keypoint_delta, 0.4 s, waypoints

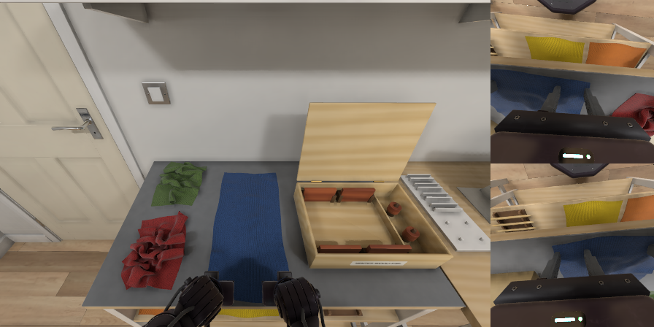R 97 647 192, 0 93 37, -100 0 0, 46. L -82 647 193, 1 93 38, -100 0 1, 46. Base. Head 0 42. Camera 1463, 0 67 74, 100 0 0

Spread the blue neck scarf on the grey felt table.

R506502500506501500497501500 L495501500493501499502502500 B500500500
